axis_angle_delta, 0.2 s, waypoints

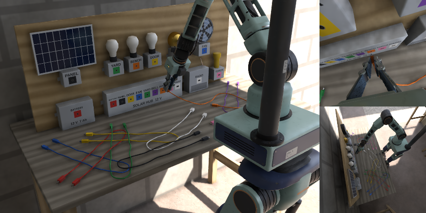R 636 -42 95, 50 -1 -87, -2 -100 0, 11. Base. Camera -566 803 684, 75 -50 -43, -56 -83 -3

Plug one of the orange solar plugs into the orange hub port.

position: 0.3 0.0 -1.1; rotation: 0.35 -0.86 0.38 0.1; gripper: 0.0
